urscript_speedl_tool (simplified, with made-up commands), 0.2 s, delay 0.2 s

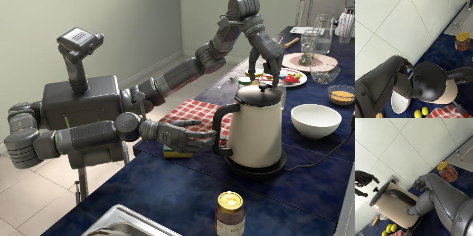R 53 474 762, 89 14 44, 45 0 -90, 64, tips 15 7 125, 21 86 125, 4 86 125, -13 86 122, -27 87 110. L 234 366 840, 0 100 0, -60 0 80, 43, tips 15 -7 124, 15 -87 125, 6 -44 73, -10 -40 65, -22 -40 58. Camera 654, -3 50 87, 100 5 0

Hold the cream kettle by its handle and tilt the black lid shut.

right: speedl(in_tool([0.006, 0.010, -0.238, 0.00, 0.00, 0.00]), a=5)
right: rq_move(85)
right: set_thumb([0.000, 0.000, 0.000])
right: set_index([0.000, 0.000, 0.000])
right: set_middle([0.000, 0.000, 0.000])
right: set_ring([0.000, 0.000, 0.000])
right: set_little([0.000, 0.000, 0.000])
left: speedl(in_tool([0.066, 0.022, -0.056, 0.12, -0.31, 0.21]), a=5)
left: rq_move(140)
left: set_thumb([0.000, 0.000, 0.000])
left: set_index([0.000, 0.000, 0.000])
left: set_middle([0.000, 0.000, 0.000])
left: set_ring([0.000, 0.000, 0.000])
left: set_little([-0.001, 0.001, 0.005])
